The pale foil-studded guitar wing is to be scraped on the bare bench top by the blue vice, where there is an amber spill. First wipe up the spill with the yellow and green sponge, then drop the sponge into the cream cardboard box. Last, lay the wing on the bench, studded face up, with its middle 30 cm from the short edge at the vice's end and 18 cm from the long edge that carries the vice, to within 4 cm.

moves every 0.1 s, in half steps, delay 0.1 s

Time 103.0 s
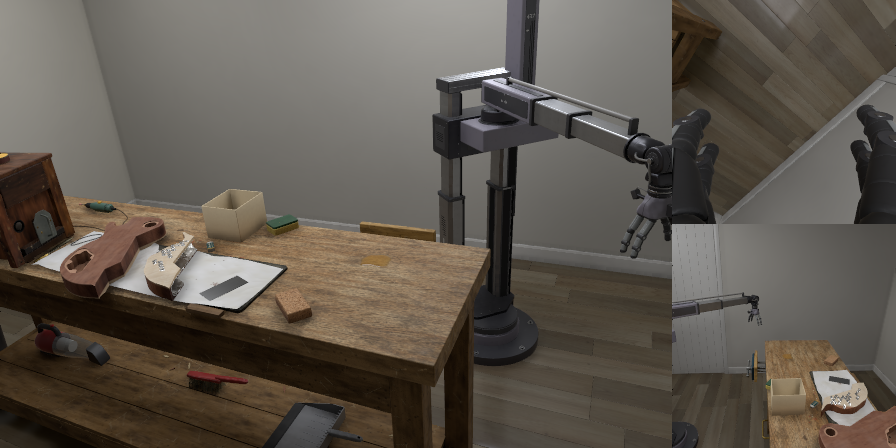C524 R698688586500600500596500529126t518426647i518574647m482574647r482426647e693627610

hold
R487500506500506500500t500506500i500494500m500494500r500506500
R466500513500516500500t500512500i500489500m500489500r500511500
R440500522503530500500t500511500i500489500m500489500r500511500
R420500529506540500500t500509499i500490499m500490499r500510499
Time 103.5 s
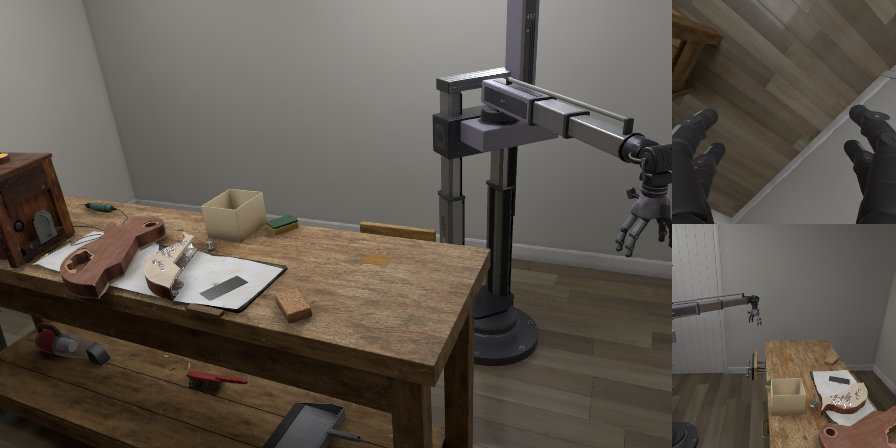C524 R694688588500600500598500522114t518435647i518565647m482565647r482435647e690627612

R403500534507548499500t500506500i500496500m500496500r500504500
R396500538510552499500t500504500i500496500m500496500r500504500
R393498538513552500500t500498501i500493501m500493501r500507501
R395498537514552498500t500507502i500479501m500479501r500521501
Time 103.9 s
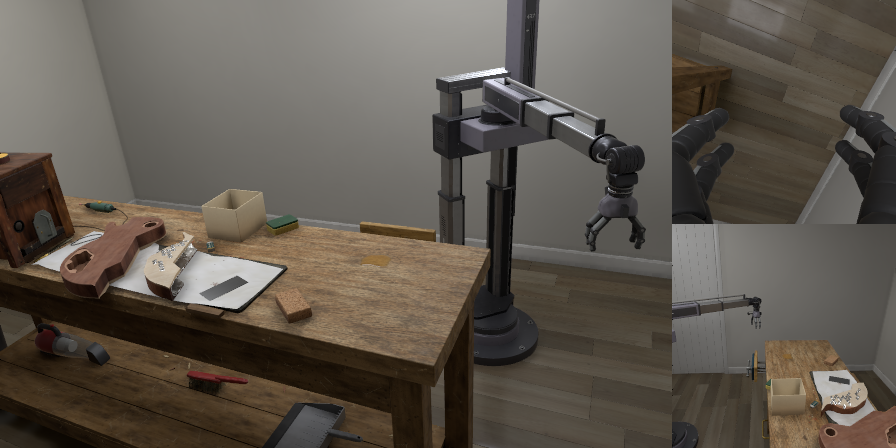C524 R673688595502600506599499486099t518443647i518558647m482558647r482442647e673627616

R395496537517552496500t500501500i500500499m500500499r500500499
R393494538518552493500t500508500i500494500m500494500r500506500
R395492537518552490500t500498499i500510499m500510499r500490499
R392490539519552489500t500497499
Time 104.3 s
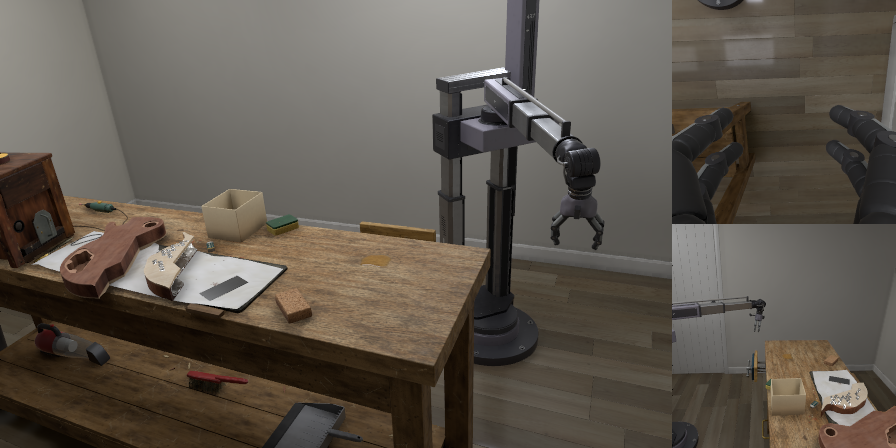C524 R651687603510598516587499450085t518448648i518548647m482548647r482452647e649627618

R393488538518550487500
R393486538517550486500
R393486538514552483500
R394484539511552483500
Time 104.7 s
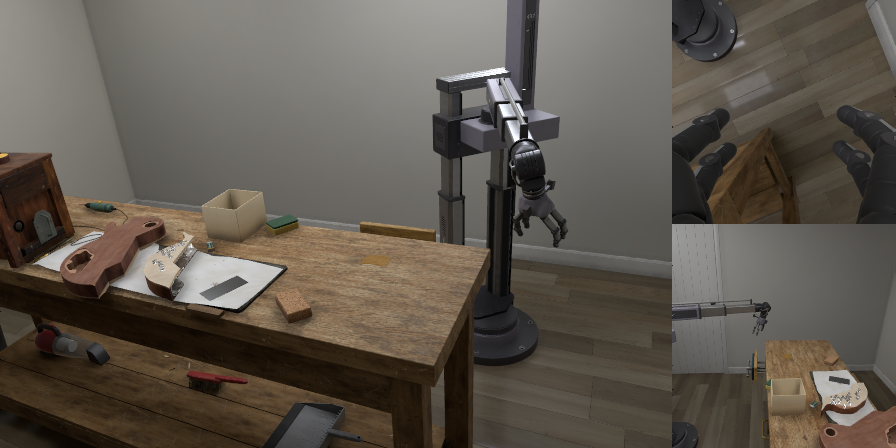C524 R629684611527594521562500422096t518444647i518556647m482556647r482444647e621627622

R391484542511552483500
R393482541509550482500
R396484538504550483500
R397484540503550485500
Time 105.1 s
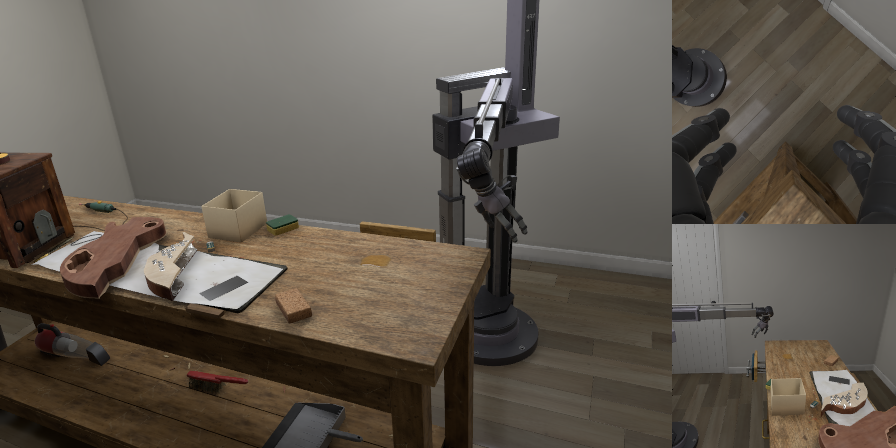C524 R607680619546588514529500404096t518444647i518556647m482556647r482444647e591627633

R394484542503552485500
R396486541501552489500
R397490542501552492500
R397492542499550493500
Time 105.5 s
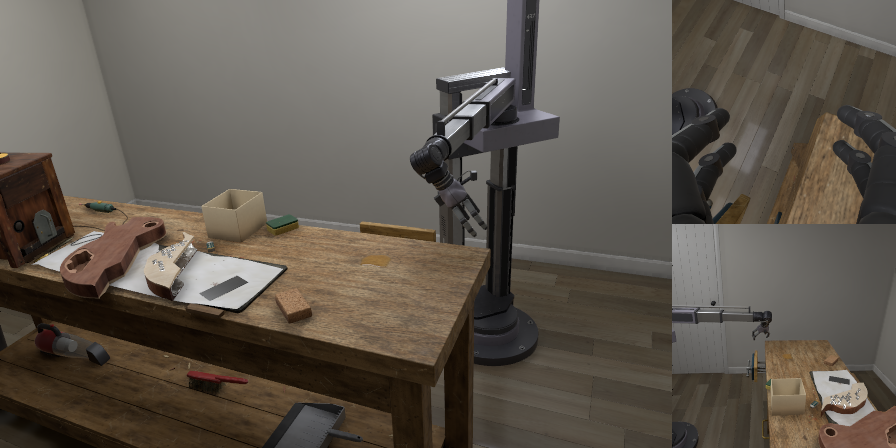C524 R585677627556582494490500400097t518444647i518556647m482556647r482444647e565627650

R397496542499550496500
R394498542499552498500
R399500541500552500500
R399502541501552502500
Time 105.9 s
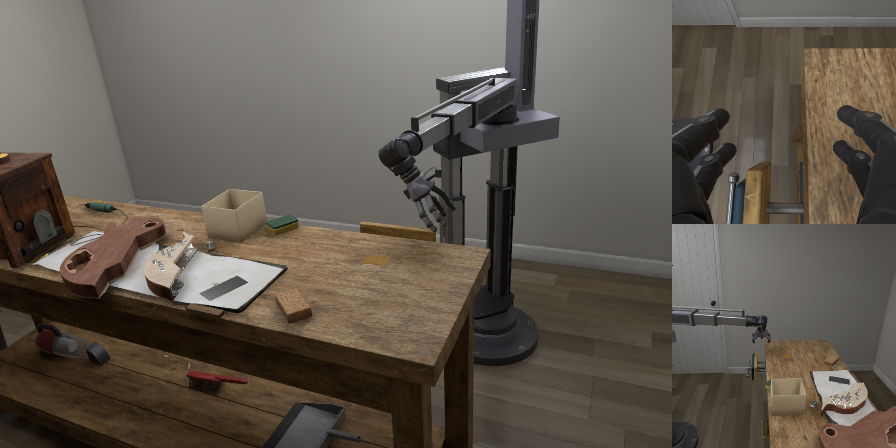C524 R563676636553581473454500411097t518444647i518556647m482556647r482444647e547627670

R397502542501552502500
R399500541498552501500
R399500541498552501500
R399502541501552502500
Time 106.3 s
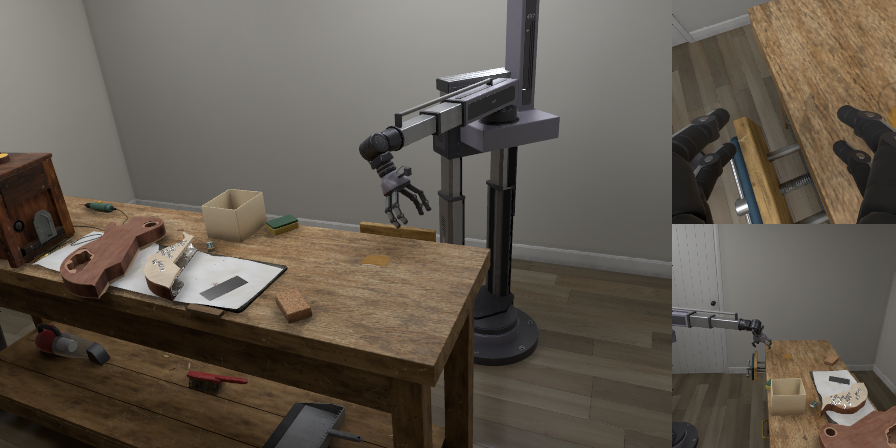C524 R541676644539581455424500435097t518444647i518556647m482556647r482444647e536627687

R397502540501552502500
R400500540500552500500
R400500540500552500500
R400502540501552502500
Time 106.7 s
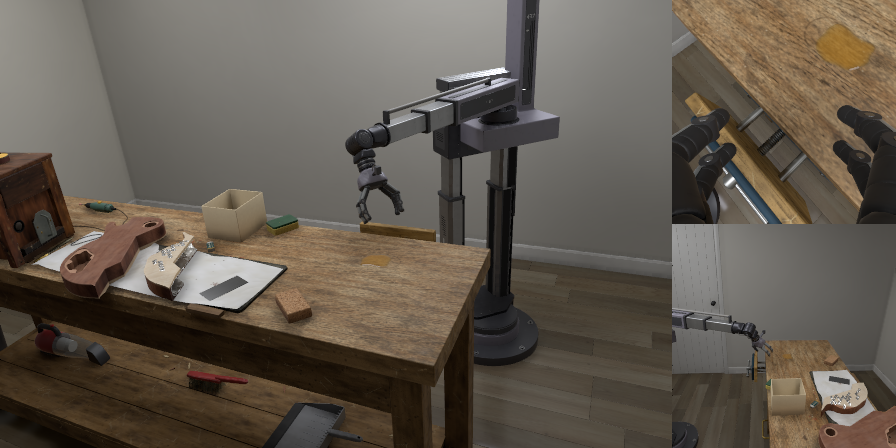C524 R518676652520581444405501468097t518444647i518556647m482556647r482444647e526627701

R399502538501552502500
R397500540500552503500
R397500540500554503500
R400500537500552500500
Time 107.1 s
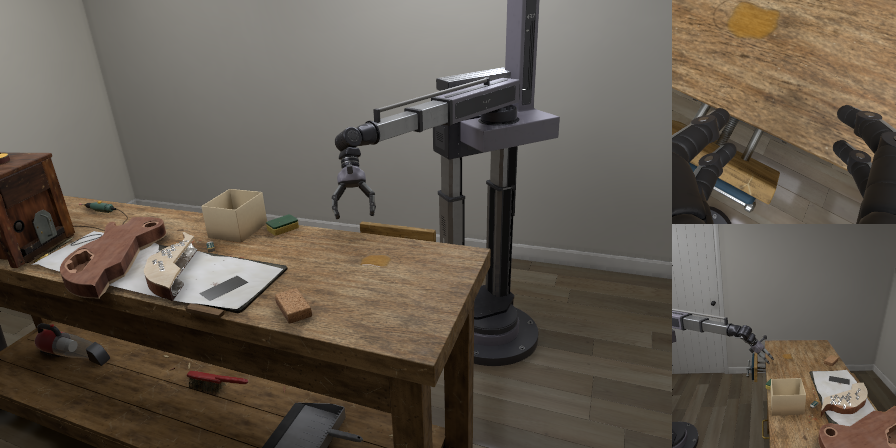C524 R496676661497581441400500505097t518444647i518556647m482556647r482444647e519627710

R400500537500552500500
R398500537501552502500
R400500537501552502500
R398500537500554500500
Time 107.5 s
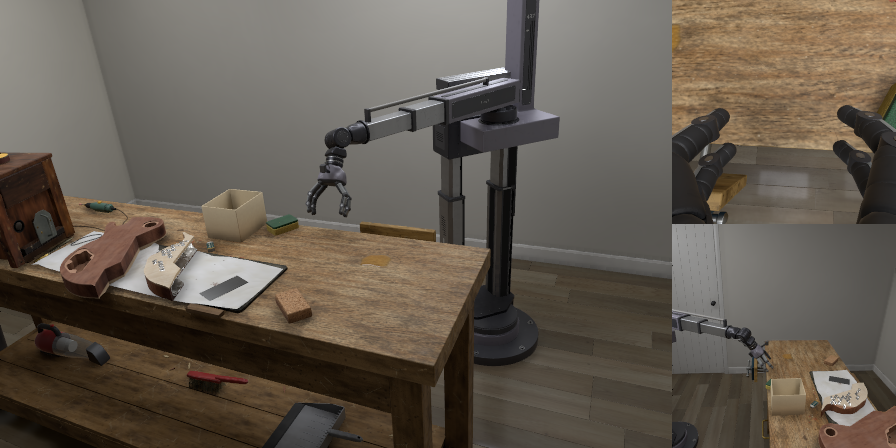C524 R474676669475581447409500542097t518444647i518556647m482556647r482444647e511627715

R402500536500552500500
R405500533501550502500
R415500530501544502500
R430500525500536500500
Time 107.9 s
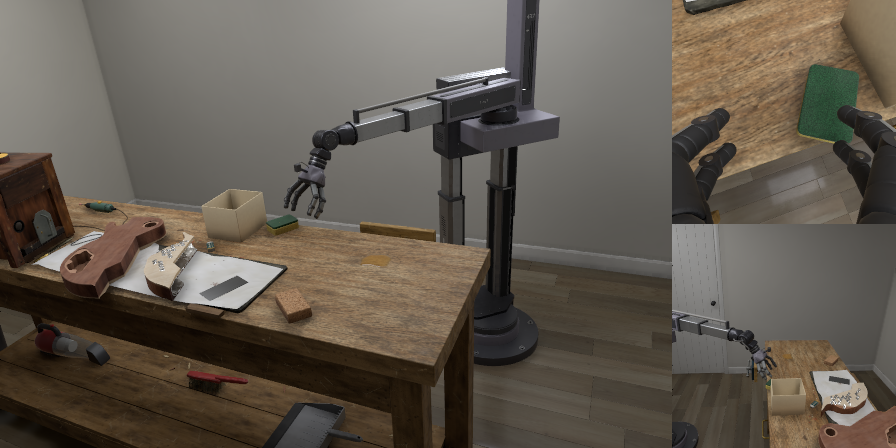C524 R453676676458581459431500572097t518444647i518556647m482556647r482444647e501627715

R455500517500524500500
R482498507
hold
hold
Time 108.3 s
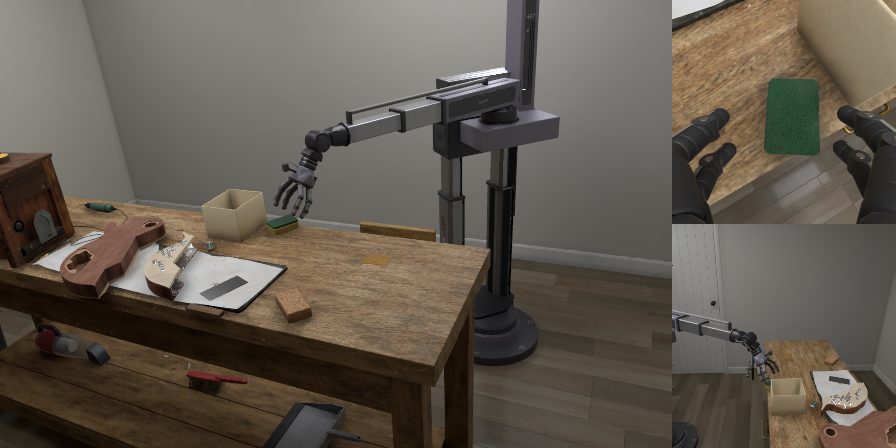C524 R445676679453581466442500581097t518444647i518556647m482556647r482444647e495627714

R497500500500502500500
R490500503500506500500
R481500505500510500500
R485500504
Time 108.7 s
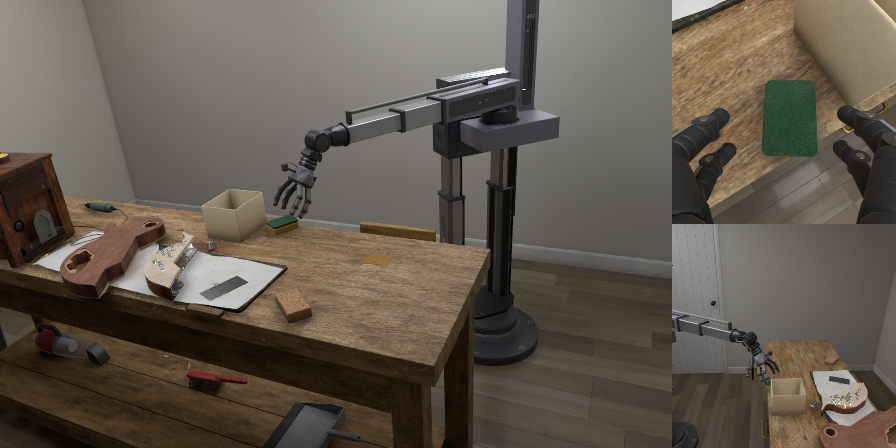C524 R443676680451581467444500583097t518444647i518556647m482556647r482444647e495627713

hold
hold
R499508498503500495500
R496516498508500488500
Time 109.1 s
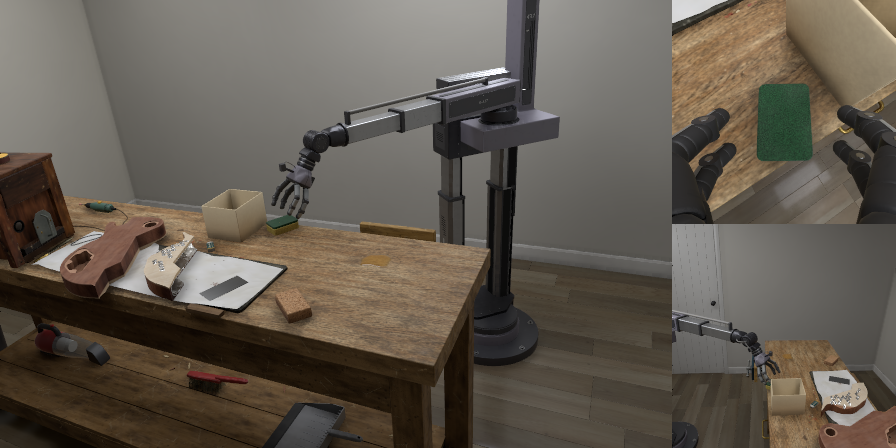C524 R442676680451581468446500584097t518444647i518556647m482556647r482444647e493627713

R492524496513500481500
R490528495515500477500
R489530493516500473500
R489528493520500470500
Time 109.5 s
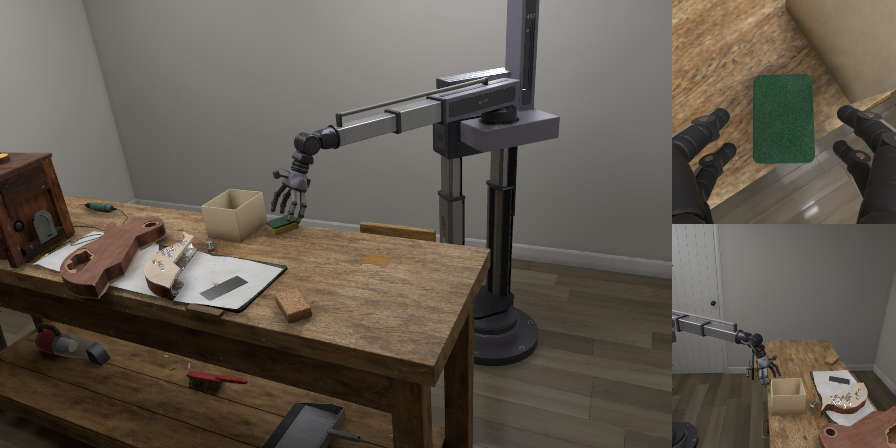C524 R441682680463590476446500584097t518444647i518556647m482556647r482444647e486627709

R489524493520500470500
R491520492520500470500
R492514494516500473500
R490510495516500476500
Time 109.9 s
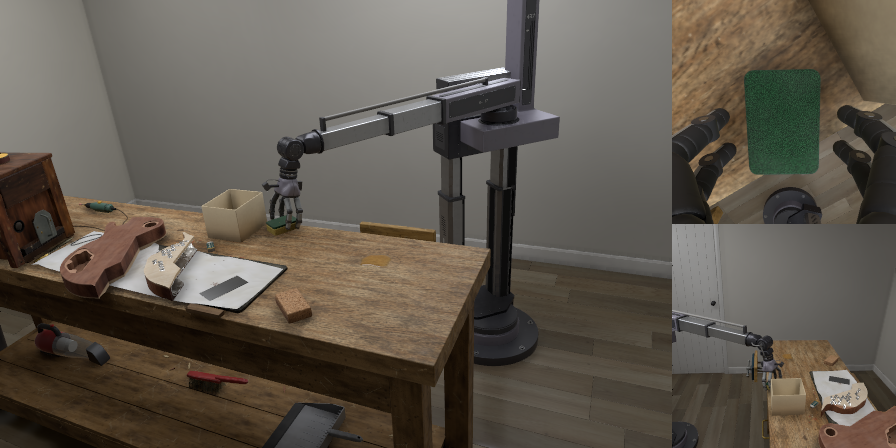C524 R439687679483598489446500584097t518444647i518556647m482556647r482444647e473627700

R492506496513500478500
R493504495511500483500
R495502497508500488500
R496500498505500490500
